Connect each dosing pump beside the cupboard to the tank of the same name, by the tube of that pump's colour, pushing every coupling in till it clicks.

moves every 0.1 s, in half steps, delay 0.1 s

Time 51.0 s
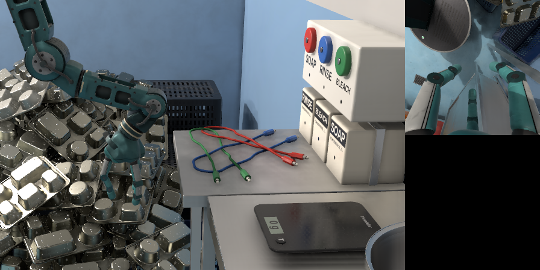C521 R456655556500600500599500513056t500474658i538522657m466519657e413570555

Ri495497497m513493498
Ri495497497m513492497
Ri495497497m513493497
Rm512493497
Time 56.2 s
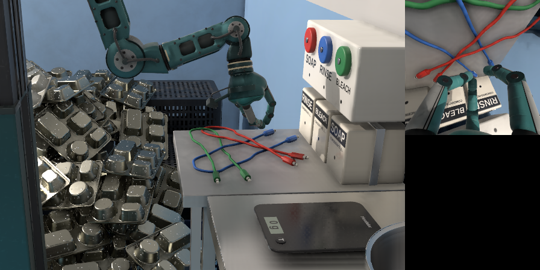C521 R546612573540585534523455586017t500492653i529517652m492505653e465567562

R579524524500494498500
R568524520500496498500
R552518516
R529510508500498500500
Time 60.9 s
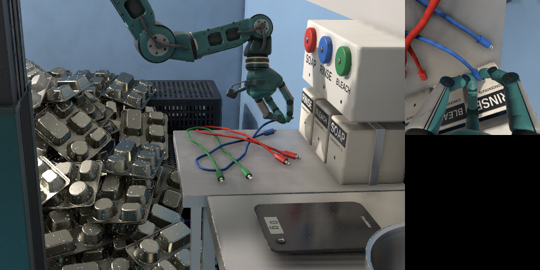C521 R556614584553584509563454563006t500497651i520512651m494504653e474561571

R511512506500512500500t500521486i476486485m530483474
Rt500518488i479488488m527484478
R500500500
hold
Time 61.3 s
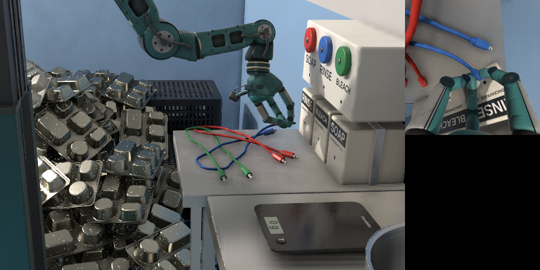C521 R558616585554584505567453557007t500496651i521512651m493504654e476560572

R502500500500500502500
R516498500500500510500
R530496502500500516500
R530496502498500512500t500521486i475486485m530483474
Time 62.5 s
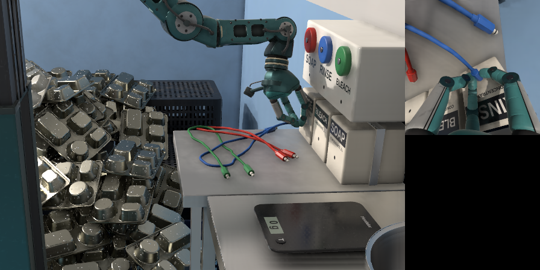C521 R566616586546589505571460558007t500496651i520512651m494504653e490549575

hold
Rm535480467
hold
hold
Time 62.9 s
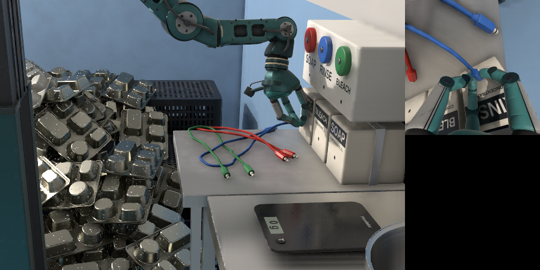C521 R567616586546589505571460558006t500496651i520512651m494504653e490549575

hold
R514498500501500490500
R522498501503500482500
R528498502503502482500
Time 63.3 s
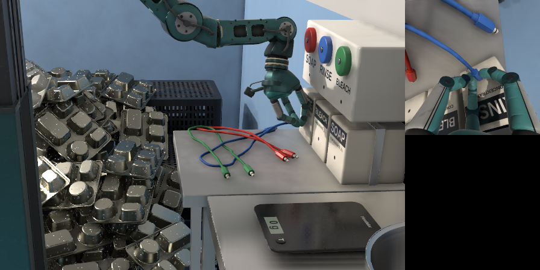C521 R567616586549587506569457558006t500496651i520512650m494504653e488551575

R534496503502502486500i470483480
R536496503500500490500
R538496504
R538494506
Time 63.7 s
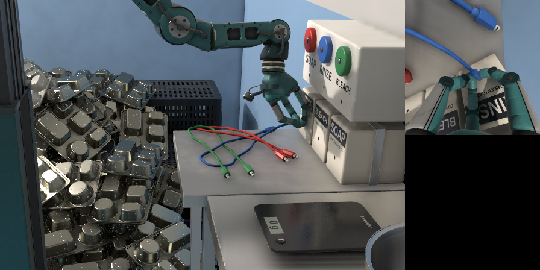C521 R568616586554584506567453558006t500495652i520511650m495503653e487552575

hold
hold
hold
hold
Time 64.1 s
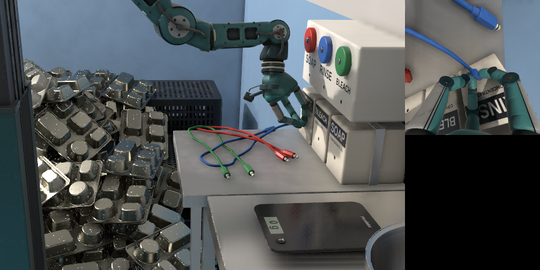C521 R568616586555584505567453558006t500495652i520511650m495503653e487552575

hold
R524494504
R512494502501500496500
R504496501
R498494500
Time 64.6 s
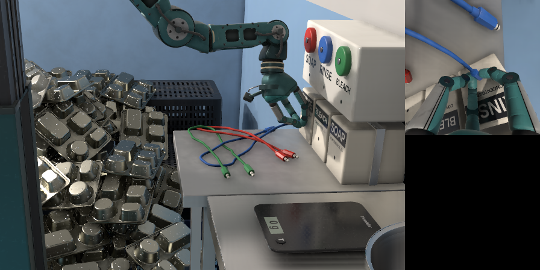C521 R568616586556583506566452557006t500495652i520511650m495503653e484554574

R498494500
R498496500
hold
hold
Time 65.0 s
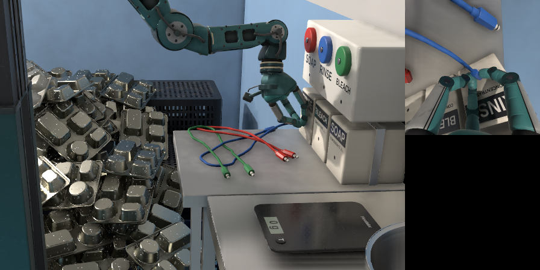C521 R568616586556583506566451558006t500495652i520511650m494503653e484555574

hold
hold
hold
Rt500520487i477487486m528484475
Rt500496501i508505499m495503499
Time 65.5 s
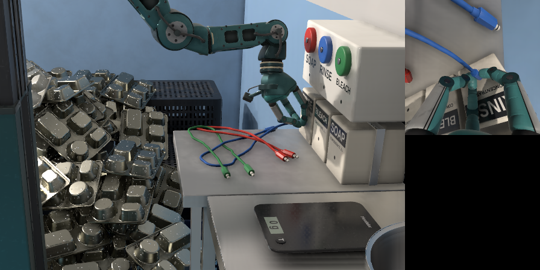C521 R568616586556583506566451558006t500495652i520511650m494503653e484555574

Ri507504498m492504500
Ri507504498m492504500
Ri509505499m494503500
Ri505503501m497502501
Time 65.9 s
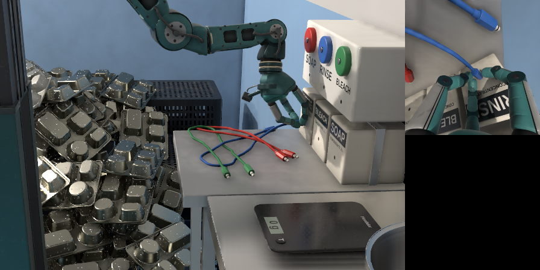C521 R567615586556583506566451557017t500492652i527515648m491505652e483555574

Ri502501502m499501503
Ri499499502m505497501
Rm508496500
Rm508495499
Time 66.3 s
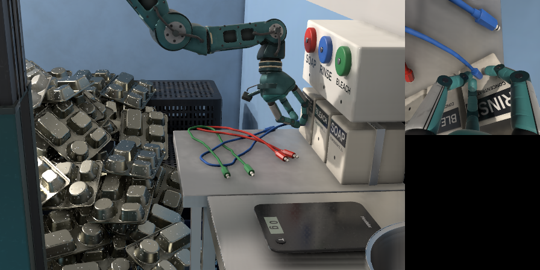C521 R567615586556582506566451557018t500491653i530517650m492504653e483555574

Ri499500501m502499499
Rm499500499
R496498499i499500502m498501499
R488484498
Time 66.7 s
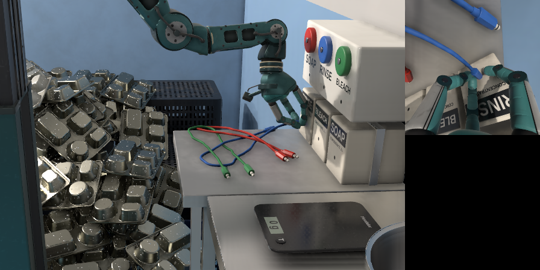C521 R567615586556583506566451557018t500490653i529517651m493504653e483555574

R479470495498500500500
R475468478489498504500
R478472460478496509500
R481486449472496510500
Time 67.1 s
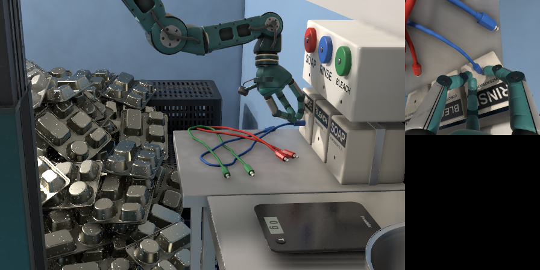C521 R563609583554584502566456561018t500491653i529517653m492504653e480557573

R482500445470496512500
R482508445470496512500
R482510445470496512500
R480520442472496512500
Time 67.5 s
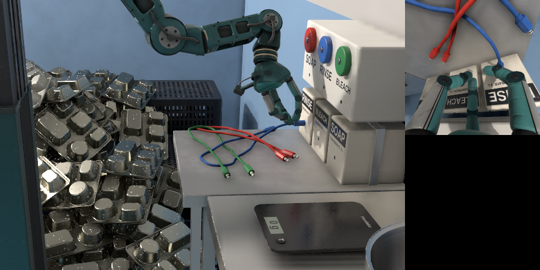C521 R559610570548587485566476571018t500491653i529517653m492504653e480558573

R478528444472496510500
R481532453474496508500
R486528461481498507500
R491518478489498504500
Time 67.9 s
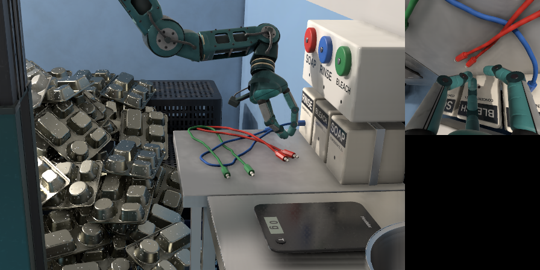C521 R554616558542586469565496576018t500491653i529517653m492504653e479559571

R499506494
R500500500
hold
Rt500490500i492495500
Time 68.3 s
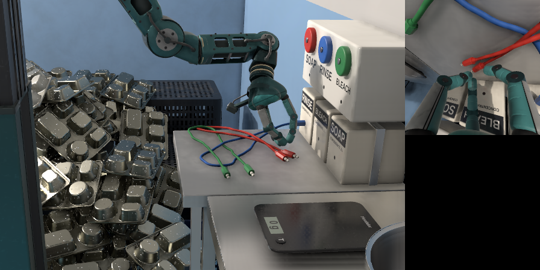C521 R554617556541585467565499576018t500491653i529517653m492504653e478559571

Rt500491498i493496502
Rt500490499i493496502
Rt500486500i492496501
Rt500485501i491495500
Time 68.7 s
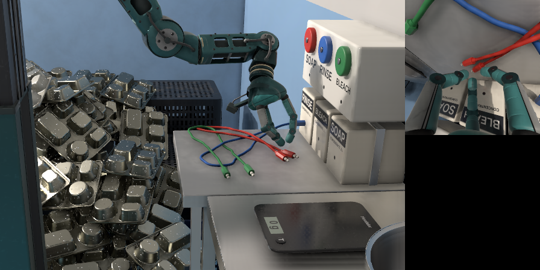C521 R554617556541585467565499576019t500480652i522512655m493504653e478559571

Ri490494499
Ri490494498
Rt500499500
hold
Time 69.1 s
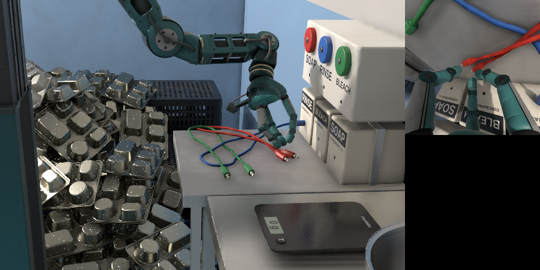C521 R554617556541585467565499576019t500467652i510506653m493504653e478559571

hold
R497516495500498500500
R493532493500494500500
R495530495
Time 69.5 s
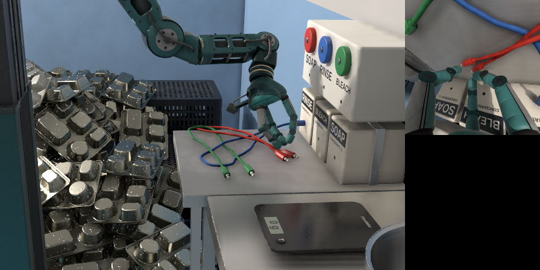C521 R553619556541585467564499577018t500467652i508505653m492504653e477559571

R498518498
R500512500
R500512500
R502514500
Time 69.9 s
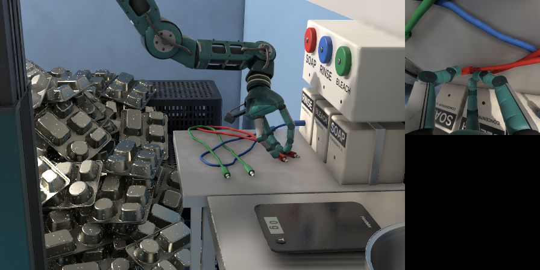C521 R553624555542585468563498578017t500467652i508504653m492504653e478559571

R500512500
R500508500
hold
Ri502501501
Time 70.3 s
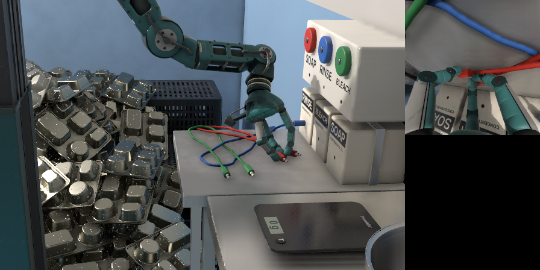C521 R553625556542585468563498578017t500467652i506503652m492505653e478559571

Ri504502502
Rt500503500i499499501m504498499
R498508498t500505500i497498501m506497499
R498512498t500501500
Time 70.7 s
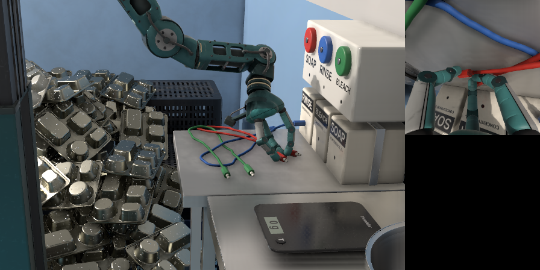C521 R553625556542585468563498578015t500468653i505503652m492505653e478559571

Rt500499500i496498500m507496499
Rt500506498i494497496m510494494
Rt500517494i482489486m524486483
R498512500t500527488i471483473m534480469
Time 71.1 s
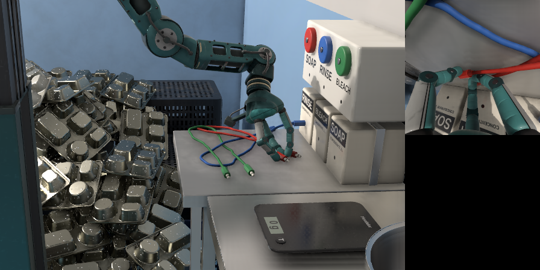C521 R553625555542585467563499578012t500470652i503502652m492504655e479559571

Rt500527487i468482469m537479465
hold
hold
hold
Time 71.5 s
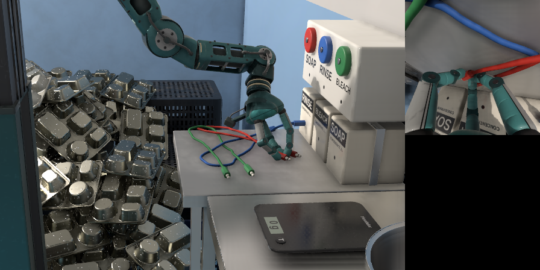C521 R553626555542585468563498578007t500476650i503502651m494504654e479559571

hold
hold
Ri469482470
hold
